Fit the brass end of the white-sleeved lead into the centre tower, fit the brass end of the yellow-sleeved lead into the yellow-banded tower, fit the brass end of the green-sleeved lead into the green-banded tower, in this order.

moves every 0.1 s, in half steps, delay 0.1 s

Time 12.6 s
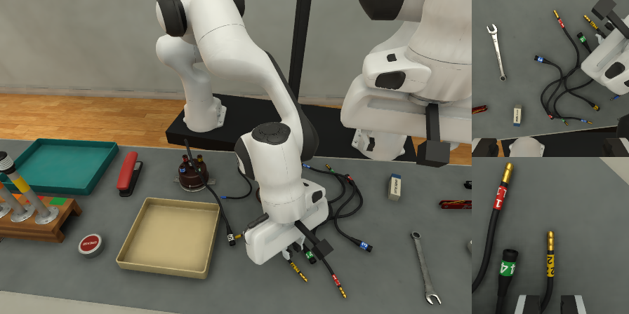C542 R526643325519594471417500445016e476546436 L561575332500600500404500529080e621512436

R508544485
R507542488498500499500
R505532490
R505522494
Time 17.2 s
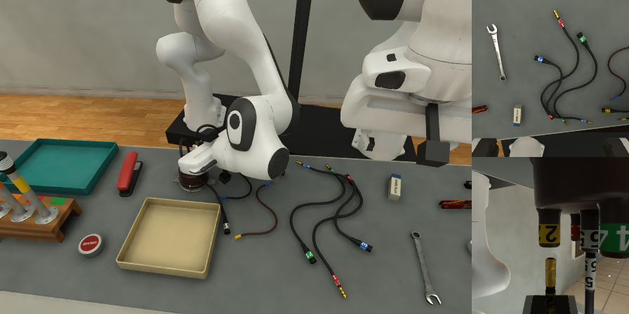C542 R467624399431533565431500427006e477531450 L561575332500600500404500529080e621512436

R500512500
R500516500
R500520500
R500522500
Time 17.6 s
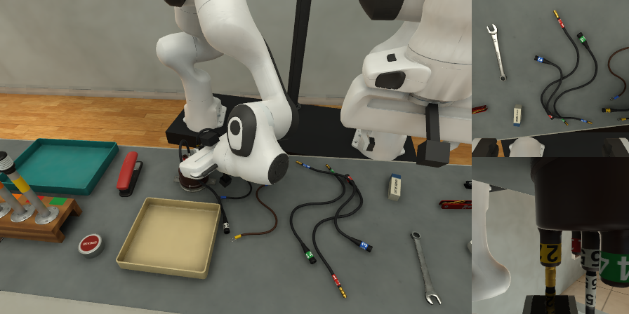C542 R467628399431533565431500427006e477533448 L561575332500600500404500529080e621512436

R500524500
R500524500
R500524500
hold
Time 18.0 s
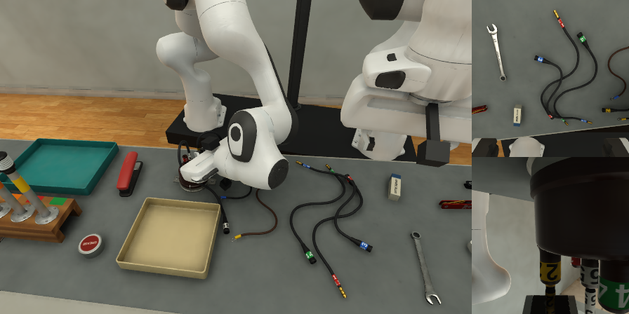C542 R467631399431533565431500427006e478534447 L561575332500600500404500529080e621512436

hold
R501506502
R501498502
hold
hold
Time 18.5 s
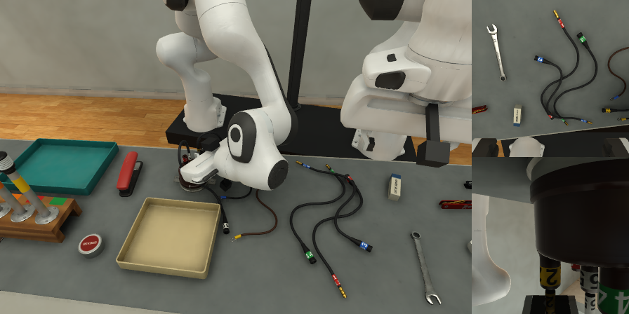C542 R467631399431533564432500427006e477534447 L561575332500600500404500529080e621512436

R500496500500500500510
R500496500500500500509
hold
hold
hold
